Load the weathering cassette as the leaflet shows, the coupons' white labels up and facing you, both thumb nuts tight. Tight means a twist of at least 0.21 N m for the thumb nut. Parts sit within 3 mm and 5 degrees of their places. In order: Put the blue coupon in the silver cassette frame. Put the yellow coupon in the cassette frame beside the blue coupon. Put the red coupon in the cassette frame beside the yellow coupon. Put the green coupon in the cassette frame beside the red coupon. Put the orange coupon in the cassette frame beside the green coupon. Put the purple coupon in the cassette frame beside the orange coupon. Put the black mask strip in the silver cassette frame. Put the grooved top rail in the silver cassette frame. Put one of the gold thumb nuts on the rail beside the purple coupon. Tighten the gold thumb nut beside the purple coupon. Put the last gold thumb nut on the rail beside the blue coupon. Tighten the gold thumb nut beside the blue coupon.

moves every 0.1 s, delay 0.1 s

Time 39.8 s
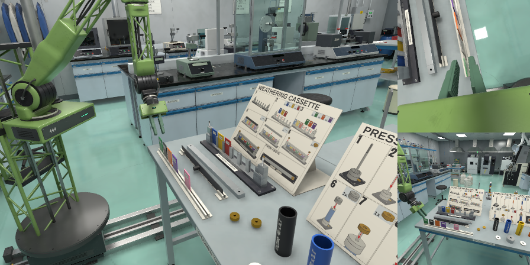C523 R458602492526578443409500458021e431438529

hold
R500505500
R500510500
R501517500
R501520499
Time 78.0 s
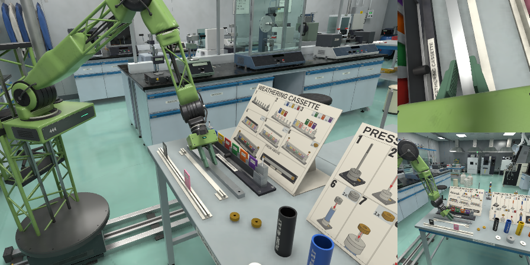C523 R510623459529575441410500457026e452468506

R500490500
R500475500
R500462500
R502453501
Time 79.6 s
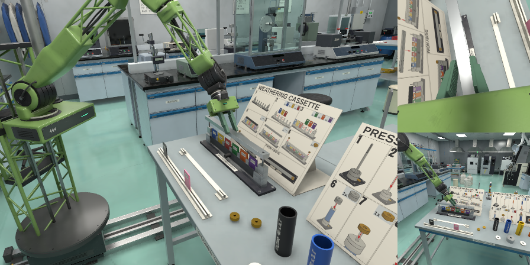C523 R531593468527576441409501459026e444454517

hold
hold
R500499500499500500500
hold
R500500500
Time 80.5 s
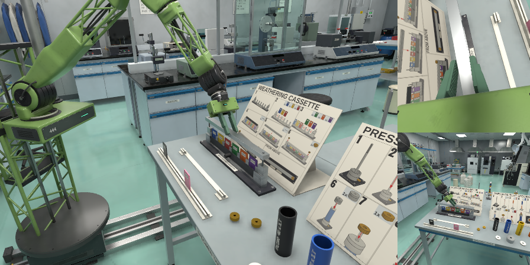C523 R531594468527575440409500459026e444455517

R500509500
R500509500
R499509501
R499508501
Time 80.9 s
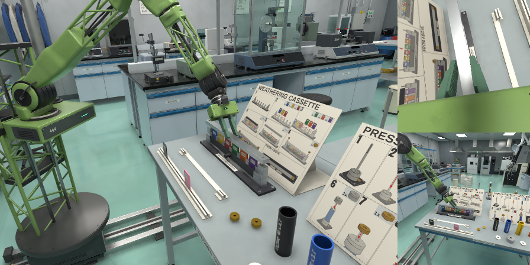C523 R531598468527575440409500459026e446457517

R500506500
R500504500
hold
hold
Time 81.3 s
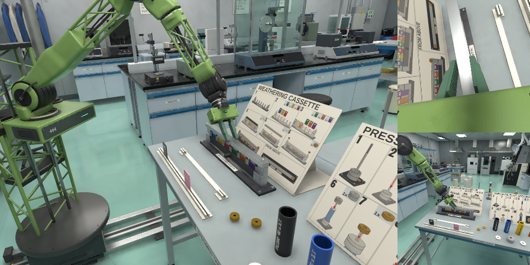C523 R531601468527575440409500459026e448459516

R500499500
hold
hold
R500499500499500500516
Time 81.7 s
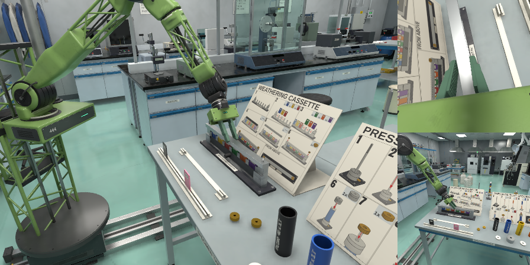C523 R531602468527575440409500459026e448459516

hold
hold
hold
hold
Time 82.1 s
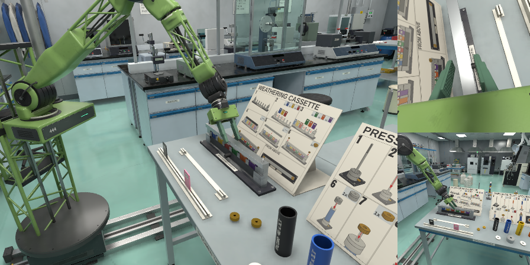C523 R531601468527575440409500459042e448460517

R500497500
R500492500500500501504
R499483499
R500477497501502499500
R500479488502508497500
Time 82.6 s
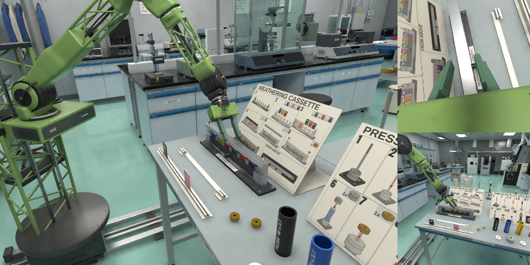C523 R531598468526575439409499459046e446457517

R500486478503516495500
R500496466504525492500
R500501457505531490500
R499505452507534489500
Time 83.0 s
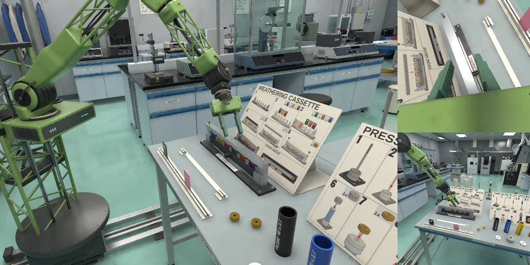C523 R531591459518576438402508482046e445456512

R499505452507535488500
R500505453507535488500
R500505454508535488500
R501505455508535488500
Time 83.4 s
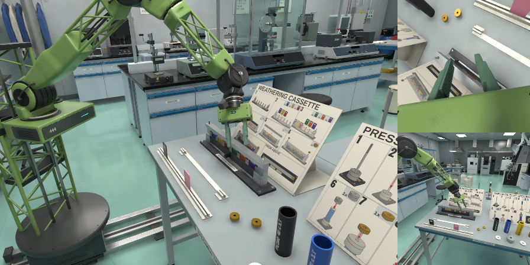C523 R531593438499582442410524535046e448465498

R502506455509534488500
R502506456510533488500
R502505456510533488500
R504505457511532488500
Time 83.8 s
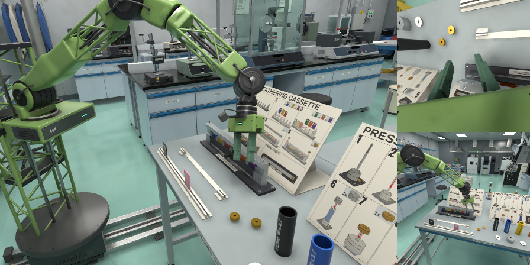C523 R532596418488590459446529579046e449476481

R505507457512531488500
R505508456513530488500
R506512458513528489500
R505521463512524490500
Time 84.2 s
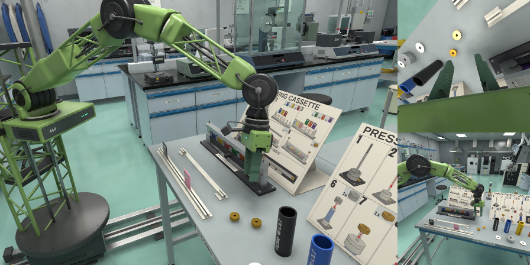C523 R534598399490598482495518598046e448490461

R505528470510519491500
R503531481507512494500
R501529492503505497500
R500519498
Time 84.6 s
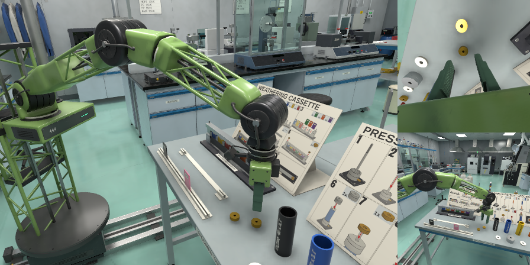C523 R536609386499600499526501597046e447507447

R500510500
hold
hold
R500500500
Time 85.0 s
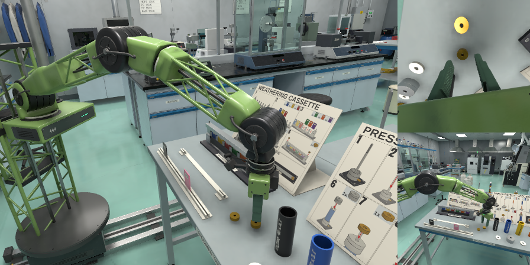C523 R536615385500600500527500596046e447510446

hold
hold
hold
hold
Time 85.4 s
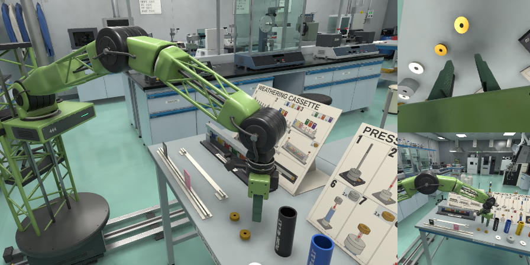C523 R536615385500600500527500596046e447510446

hold
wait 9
R497500497500498500500
R493500493500494500500
R485500484500486500500
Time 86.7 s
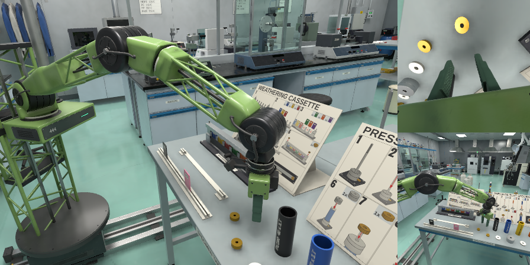C523 R536615385500600500525500597046e447509445

R478501477501479500500
R474501473501476500500
R475503473500476500500
R480509478500481500500
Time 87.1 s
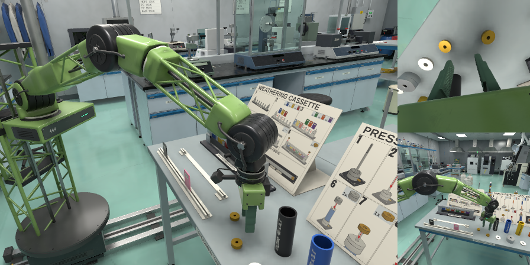C523 R527615375500600500497500600046e442508439

R485517484500487500500
R492521492500493500500
R497519498
R500514500
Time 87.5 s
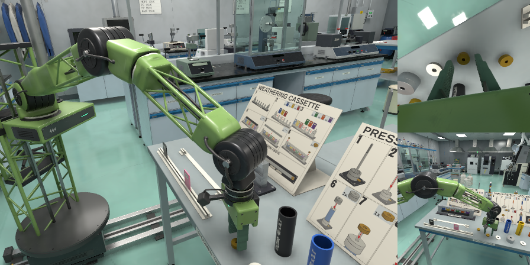C523 R521621368500600501476499597046e439510434

R500508500500500500460
R500503500500500500460
R500501500500500500460
R500499500500500500466
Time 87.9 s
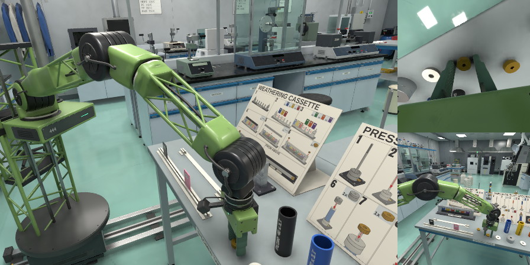C523 R520626368500600501476499597034e439513433

hold
hold
R500500500
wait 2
R500495500
R500488500
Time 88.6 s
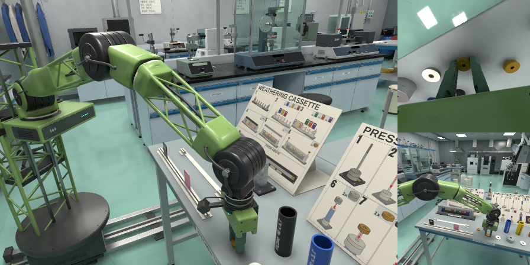C523 R520626368500600501475499597027e439513433

R500473500
R500460500500499500500
R501451502500498500500
R503451505500495500500
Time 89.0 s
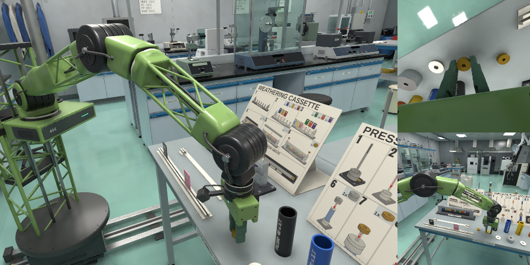C523 R521615368500600500475500597027e438506435

R507458514500485500500
R511467524500475500500
R516480531500467500500
R518492535500463501500
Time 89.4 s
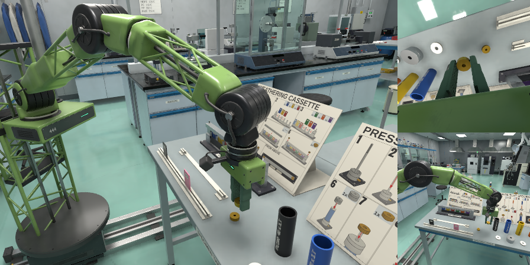C523 R523596374500600500454500589027e437494441

R518498537500461501500
R518498537500461500500
R518498536501461500500
R519499537501461500500
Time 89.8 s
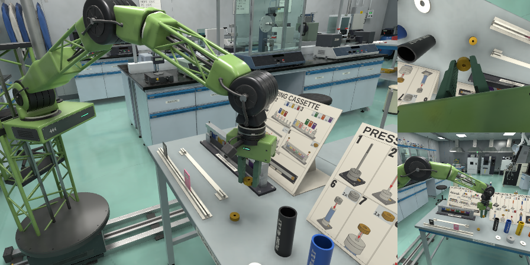C523 R531593390500600500412500548027e441490450

R519498537500461500500
R518497536500461499500
R518498536500461499500
R518499536500462500500
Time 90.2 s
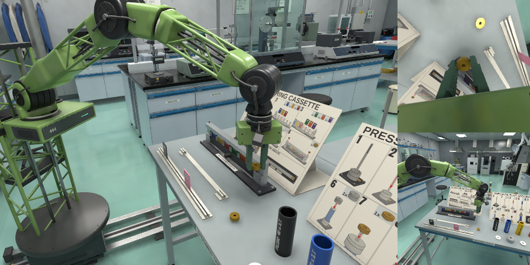C523 R539593407500600500401500490027e446488460

R518499537500462500500
R517500534500463500500
R514501527500470500500
R510504519501479500500
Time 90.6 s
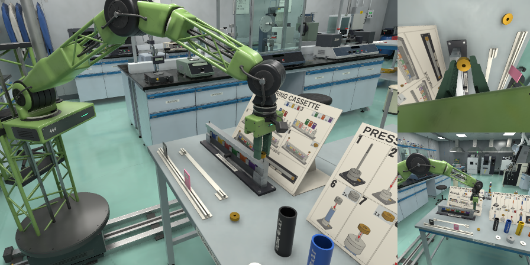C523 R547592423500600499423499436027e450486470

R505507510501489500500
R501507504
R500504501500499500500
R500502500
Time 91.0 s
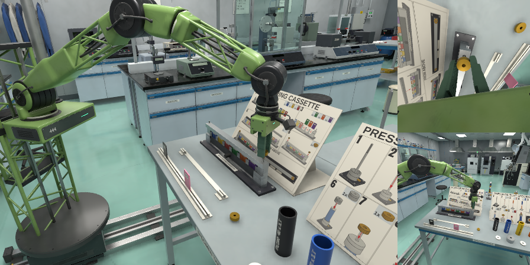C523 R549595428500600500437500422027e452488473

hold
hold
hold
R500500499
R500502498
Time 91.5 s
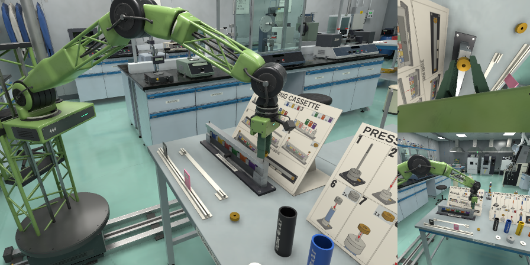C523 R549596428500600500438500422027e453488473

R500504499
R501505500
R500506500
R500507499
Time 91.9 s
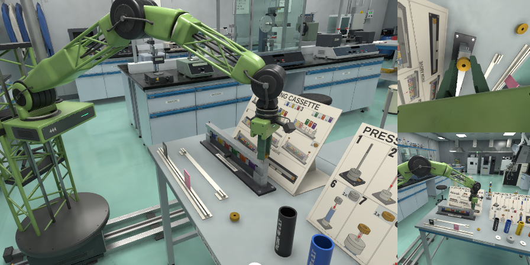C523 R550597428500600500438500422027e453489472

R500507499
R500503499499500499500
R500501499
hold
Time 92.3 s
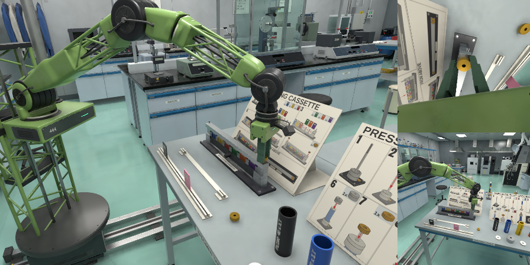C523 R550599428500600500438500422027e453490472

hold
R500500499500512500500
R500500499500524500500
R500500499500532500500
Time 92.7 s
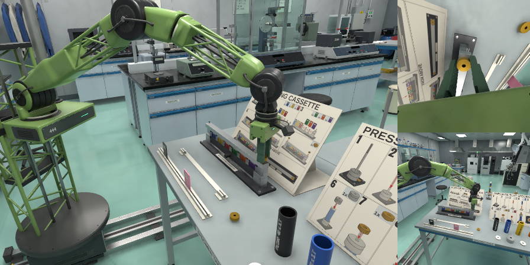C523 R550599428500600500432500427027e453490472

R500500499500537500500
R500500499500539500500
R500500499500539500500
R500500499500539500500
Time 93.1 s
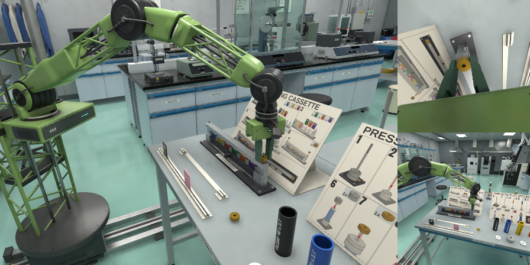C523 R549599428500600500404500471027e453490472

R500500499500539500500
R500500499500539500500
R500500499500540500500
R500500500500540500500
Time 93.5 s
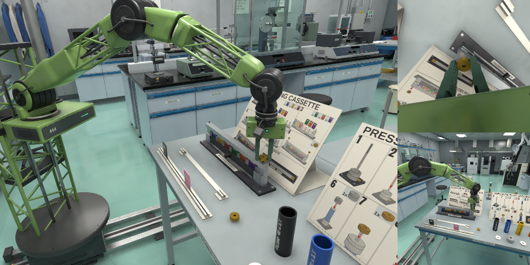C523 R549599428500600500404500530026e453490472

R500500500500539500500
R500500500500539500500
R500500499500539500500
R501500499500539500500
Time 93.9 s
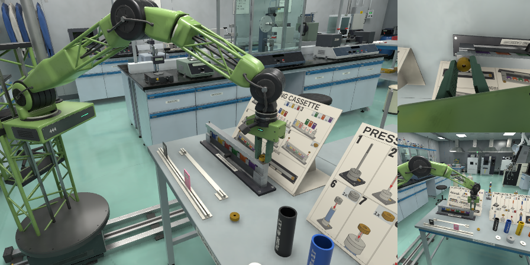C523 R549599428500600500438500578026e453490472

R501500499500539500500
R501500500500539500500
R501500499500540500500
R501500499500540500500
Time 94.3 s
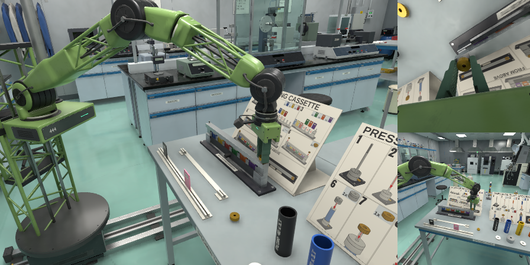C523 R549599428500600500492500600026e453490472

R501500499499539500500
R501500499499539499500
R501500499500539499500
R501500499500539500500
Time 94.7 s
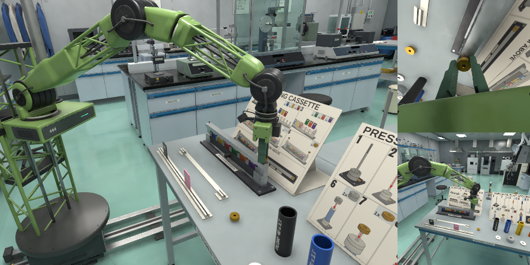C523 R549599428500600500550500586026e453489472

R501500499500539500500
R501500499500539499500
R501500499499539500500
R501500499500540500500
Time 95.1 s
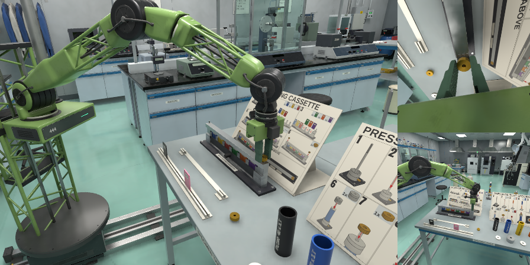C523 R549600428500600500590500544026e453489472

R501500499500540499500
R501500498499539500500
R501500499500539500500
R501500499500539499500
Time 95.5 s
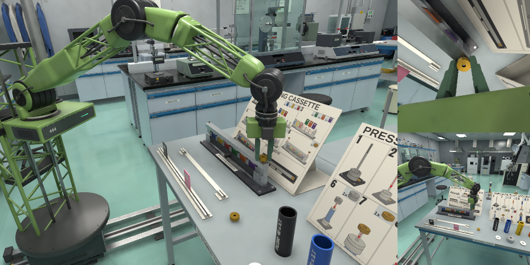C523 R549600428500600500599500485026e453490472

R500500498499539500500
R500500498499539500500
R500500499500539499500
R500500499500539500500
